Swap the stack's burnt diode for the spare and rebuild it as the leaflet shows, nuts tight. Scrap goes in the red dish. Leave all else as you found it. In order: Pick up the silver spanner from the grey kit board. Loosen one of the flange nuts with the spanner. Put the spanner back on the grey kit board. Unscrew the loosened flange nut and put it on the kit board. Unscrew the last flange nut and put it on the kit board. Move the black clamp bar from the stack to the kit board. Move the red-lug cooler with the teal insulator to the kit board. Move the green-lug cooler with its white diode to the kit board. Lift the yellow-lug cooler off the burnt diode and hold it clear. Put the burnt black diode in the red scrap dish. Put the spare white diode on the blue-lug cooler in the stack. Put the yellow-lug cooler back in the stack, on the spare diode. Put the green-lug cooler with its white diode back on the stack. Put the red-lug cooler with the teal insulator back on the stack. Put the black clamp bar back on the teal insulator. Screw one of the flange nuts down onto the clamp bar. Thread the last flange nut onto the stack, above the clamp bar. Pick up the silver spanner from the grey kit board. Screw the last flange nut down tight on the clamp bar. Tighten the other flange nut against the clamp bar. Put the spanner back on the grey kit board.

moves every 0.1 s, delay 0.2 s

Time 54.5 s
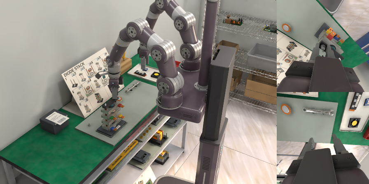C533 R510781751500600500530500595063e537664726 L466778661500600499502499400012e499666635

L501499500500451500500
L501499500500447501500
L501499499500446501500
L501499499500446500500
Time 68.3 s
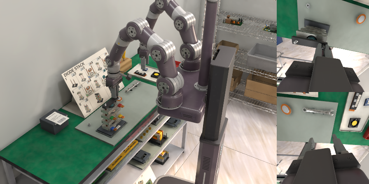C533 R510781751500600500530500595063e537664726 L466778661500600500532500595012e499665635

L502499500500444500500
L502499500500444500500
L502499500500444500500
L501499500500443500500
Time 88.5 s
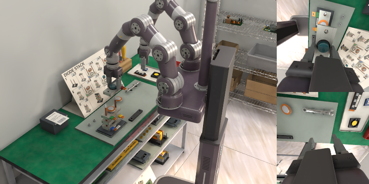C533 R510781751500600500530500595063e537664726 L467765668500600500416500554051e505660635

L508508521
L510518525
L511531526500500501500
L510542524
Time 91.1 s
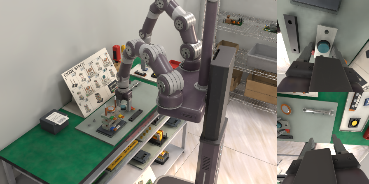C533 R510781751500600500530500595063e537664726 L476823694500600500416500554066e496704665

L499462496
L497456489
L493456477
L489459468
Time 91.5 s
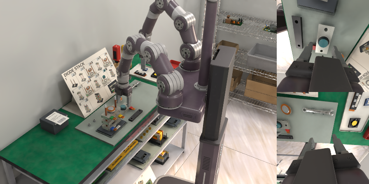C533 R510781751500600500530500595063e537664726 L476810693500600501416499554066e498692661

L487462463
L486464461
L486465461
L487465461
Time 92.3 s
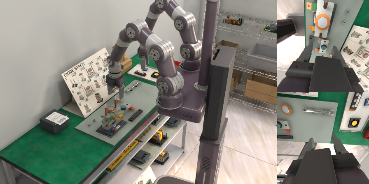C533 R510781751500600500530500595063e537664726 L465778664500600501416499554066e499665635

L494507482
L498523491
L500532497
L501536498
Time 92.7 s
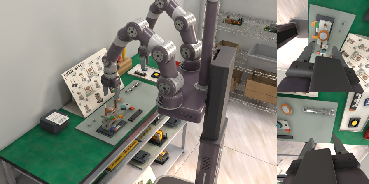C533 R510781751500600500530500595063e537664726 L462777654500600500416500554066e496665631

L501537499
L501532499
L501523499
L501513499
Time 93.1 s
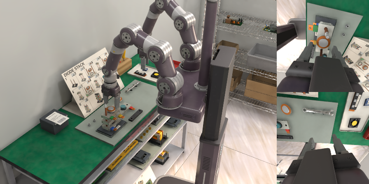C533 R510781751500600500530500595063e537664726 L461792653500600500416501554066e490675636

hold
hold
hold
L501500499501500500460
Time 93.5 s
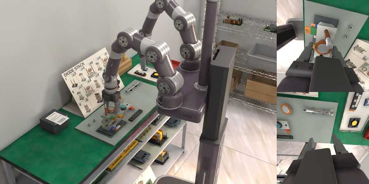C533 R510781751500600500530500595063e537664726 L461797653500600500416500554066e488678636

L500500499501500500460
L500499499500500500460
L500499499500500500490
L501499499500500500490
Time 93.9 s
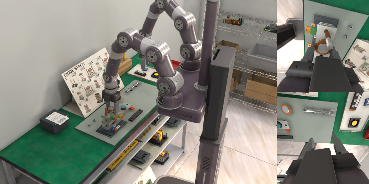C533 R510781751500600500530500595063e537664726 L462797653500600501416500554051e488678636

L501499499500500500490
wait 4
L501489499
L501478499
L500469499
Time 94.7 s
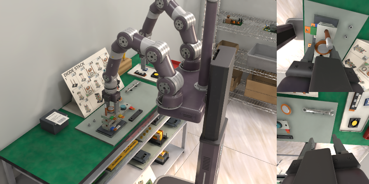C533 R510781751500600500530500595063e537664726 L462797653500600500416500554051e489677636

L500464499
L500463500
L500464500
L500465500
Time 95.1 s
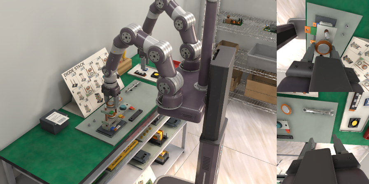C533 R510781751500600500530500595063e537664726 L461784653500600501416500554051e495668632

L500465501
L498469506
L495475511
L493489515
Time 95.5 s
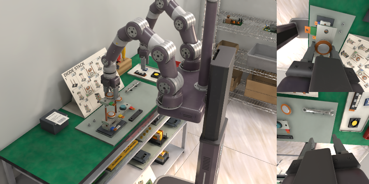C533 R510781751500600500530500595063e537664726 L461770654500600500416500554051e501660629

L492503519
L490517525
L488528531
L487537533
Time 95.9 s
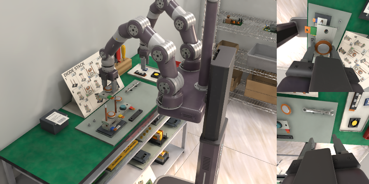C533 R510781751500600500530500595063e537664726 L458768661501600500416501554051e498664634

L487541532
L488542530
L488543529
L488544528
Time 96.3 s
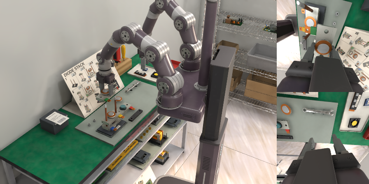C533 R510781751500600500530500595063e537664726 L452785675501600500416501554051e488680646

L489544526
L491544521
L494543515
L497537507
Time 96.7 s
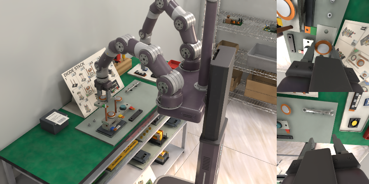C533 R510781751500600500530500595063e537664726 L447804687501600500416501554051e483701655

L500530501
L501520499
L501512498
L500504499
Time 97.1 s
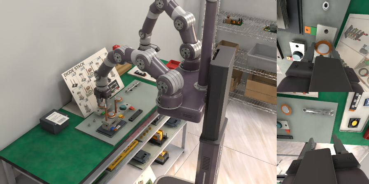C533 R510781751500600500530500595063e537664726 L446820690501600500416501554051e481713657

L500500499
hold
hold
L500501499500500501515
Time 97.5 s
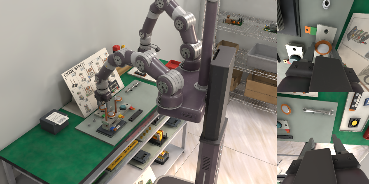C533 R510781751500600500530500595063e537664726 L446822690500600501416500554051e481715657

hold
L501501498500500500500
hold
hold
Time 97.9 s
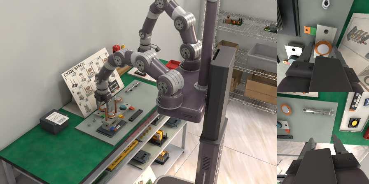C533 R510781751500600500530500595063e537664726 L446823690500600501416500554066e481715657

hold
L501493499
L500483499
L501469498
L502456496
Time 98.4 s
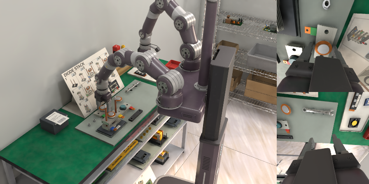C533 R510781751500600500530500595063e537664726 L446821690500600501416500554066e481712657

L504450491
L506450485
L507458483
L507470486
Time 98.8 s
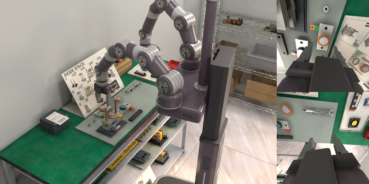C533 R510781751500600500530500595063e537664726 L447803688499600501416499554066e484694653

L506477488
L505479488
L507473484
L510464477
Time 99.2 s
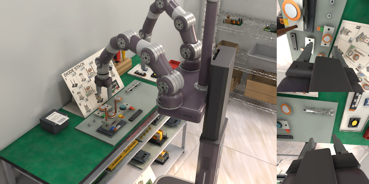C533 R510781751500600500530500595063e537664726 L449790682499600501416499554066e488684648

L514460469
L516461463
L516470462
L515482465
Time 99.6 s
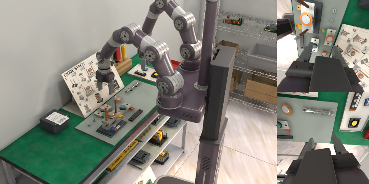C533 R510781751500600500530500595063e537664726 L454776672499600501416499554066e495669638

L513493471
L511500475
L509510480
L507523485
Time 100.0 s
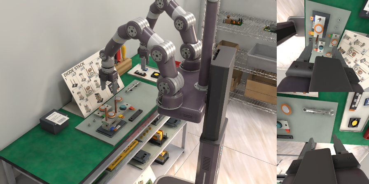C533 R510781751500600500530500595063e536664726 L459769659500600501416499554066e500662630

L504533490
L502538495
L501539498
L501539499
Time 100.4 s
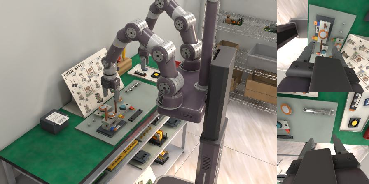C533 R510781751500600500530500595063e536664726 L461780653500600501416500554066e495668632

L501539499
L501538499
L501533499
L501524500
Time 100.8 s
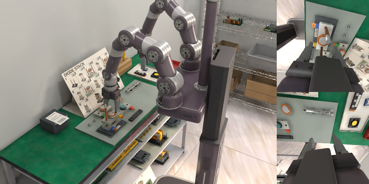C533 R510781751500600500530500595063e537664726 L462798653501600500416500554066e487680637

L501514499
hold
L501500499
hold
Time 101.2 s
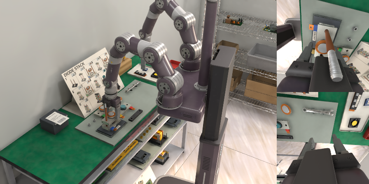C533 R510781751500600500530500595063e537664726 L462807653500600500416500554066e485685638

hold
L500499500500500500460
L500499500500500500460
L500499500500500500460
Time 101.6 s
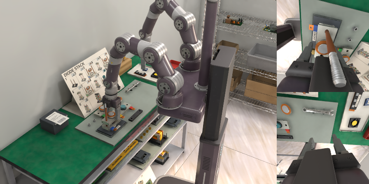C533 R510781751500600500530500595063e537664726 L462807653500600500416500554061e485685638

L500500499500500500490
L500500499500500501490
L500500499500500501490
hold
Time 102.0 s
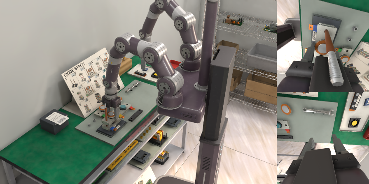C533 R510781751500600500530500595063e537664726 L461807653500600500416500554051e485685639

L500500499500500500500
hold
hold
hold
hold
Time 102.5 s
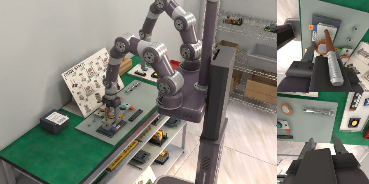C533 R510781751500600500530500595063e537664726 L461807653500600500416500554051e485686639

L501490499
R500499497 L501479499
R497497489500499500500 L500469500
R492496479500497500500 L501465500
R485495467500494500500 L501463499
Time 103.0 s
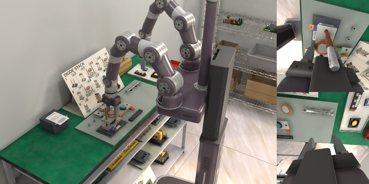C533 R509781750500600500530500595063e536664725 L461802653500600500416500554051e488680637

R479494457500492500500 L500464499
R477494451500491500500 L500465499
R476494449499491501500 L500465499
R476494449499491501500 L501464499
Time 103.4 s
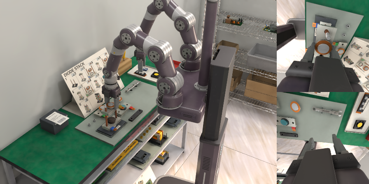C533 R502779736501600501521499598063e532662715 L462787653500600500416500554051e494669633

R477493449499492500500 L500464499
R476493450499492500500 L497467494
R476494450499491501500 L491471485
R476494449498491501500 L483480471
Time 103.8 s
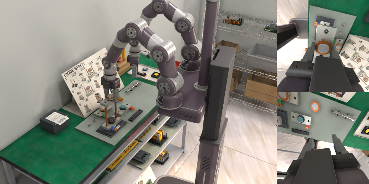C533 R492777715501600502509498600063e528661703 L461773653499600500416499554051e500661628

R476493449498491500500 L476489459
R476493449499491500500 L473495454
R476494450499491501500 L472498452
R477494450499491501500 L473499452
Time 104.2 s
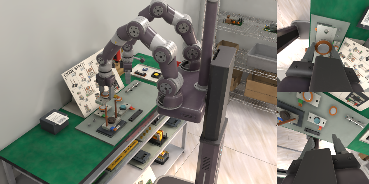C533 R482774694501600501495499600063e524663691 L453766639500600501416500554051e498659620

R477493450499491500500 L473499453
R477493450499492500500 L474499453
R477495451499491500500 L475499456
R478500453499491501500 L481498466
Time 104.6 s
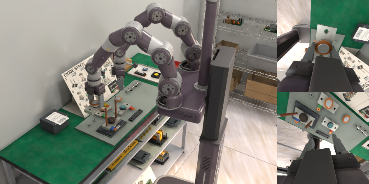C533 R471772672500600502482499598063e520667680 L442766619500600501416500554051e491662610

R480507458498491501500 L487498477
R487518473498493501500 L494497489
R495528487499495501500 L499497497
R500535497
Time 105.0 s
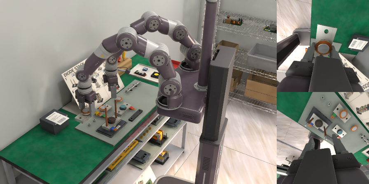C533 R462774653500600501470499595063e514675671 L434767606500600500416500554051e487664605

R500537500
R501532501
R501524500
R501513501
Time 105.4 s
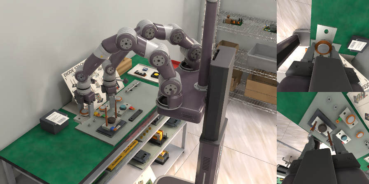C533 R461789651500600501467499594063e509685669 L434767605500600500416500554051e487664605

hold
hold
hold
hold
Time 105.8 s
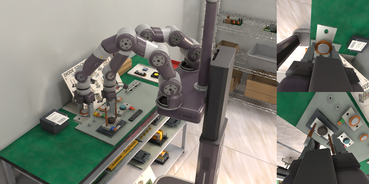C533 R461793651500600500467499594063e508687668 L434767605500600500416500554051e487664605

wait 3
R502499500
L502497502
hold
hold
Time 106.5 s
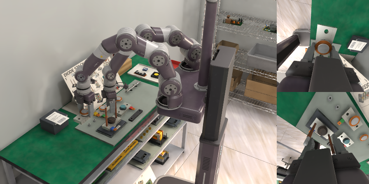C533 R461793651500600500467500594063e508687668 L434767605500600500416500554051e487664606

L502497501
hold
R502500501
R502507501
R502516501500499500500
R502523500
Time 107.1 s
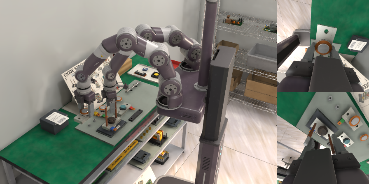C533 R461794651500600500467500594063e508688668 L434767606500600500416500554051e487664606

R502527500
R502529501499500500500
R501528501
R501523500
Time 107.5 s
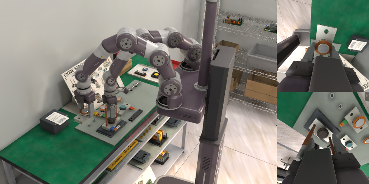C533 R461805651500600500466500594063e505696667 L434767606500600500416500554051e487664606

R502516500
R502507501
hold
hold
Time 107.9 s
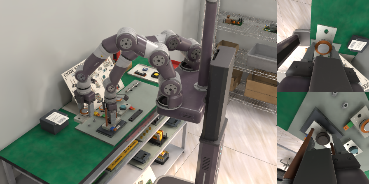C533 R461814651500600500466500594063e503702667 L434767606500600500416500554051e487664606

hold
hold
R501499500
hold
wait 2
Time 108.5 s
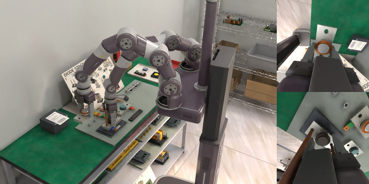C533 R461814651500600500466500594063e503702667 L434767606500600500416500554051e487664606

R501499500500501500460
R501499500500501500460
R501499500500500500460
R501499500500500500490
R501499500500500500490
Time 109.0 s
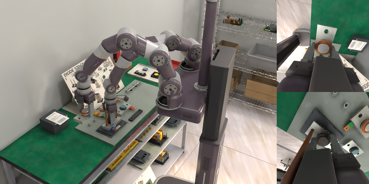C533 R461814651501600500467500594049e503702667 L434767606500600500416500554051e487664606

R501499500500500501490
hold
R501499501500500500500
hold
hold
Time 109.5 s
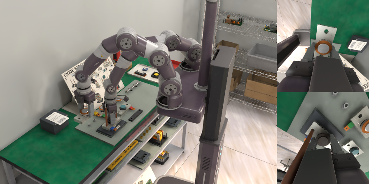C533 R461814651500600500467500594049e503702666 L434767606500600500416500554051e487664606

R502489500
R502478500
R501468500
R501464501
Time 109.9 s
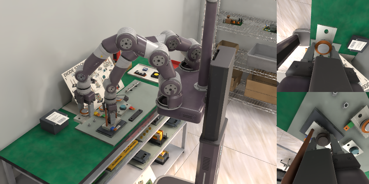C533 R461811651500600500467500594049e504699667 L434767606500600500416500554051e487664606

R502462501
R502462501
R501462500
R501462500
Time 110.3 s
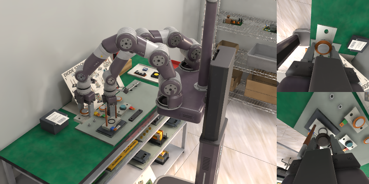C533 R461797651500600500467500594049e508688668 L434767606500600500416500554051e487664606

R502462501
R502462501
R502462502500502501500
R504464505499505502500
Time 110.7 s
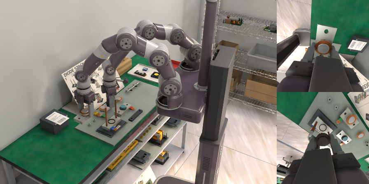C533 R461781651500600500467500594049e513678670 L434767606500600500416500554051e487664606

R513471517500508501500
R523479530501511498500
R530488540500513498500
R533495544500513499500
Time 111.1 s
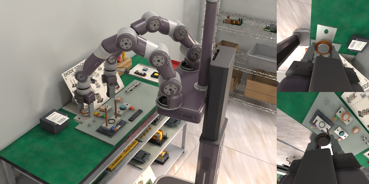C533 R464768656498600500475500597049e520668675 L434767606500600500416500554051e487664606

R534498546501513499500
R534498546501513499500
R534499546501513500500
R534499547501513500500
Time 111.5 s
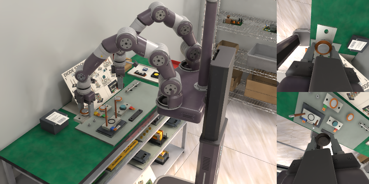C533 R477766674499600500494500600049e528659685 L434767606500600500416500554051e487664606

R535499547500512499500
R535499547500512499500
R534499546501513500500
R534499546501513500500
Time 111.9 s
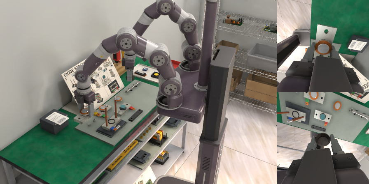C533 R491766694499600499513501599049e537654694 L434767606500600500416500554051e487664606

R535499547501512499500
R535499547502513499500
R534499546502513499500
R534499546501512500500
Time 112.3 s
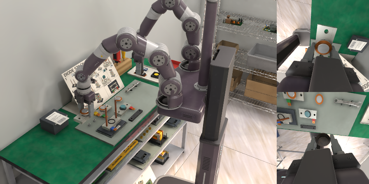C533 R505766713499600499531501595049e546652702 L434767606500600500416500554051e487664606

R535500547501512500500
R535500547502513499500
R535499546502513498500
R534499546501513499500
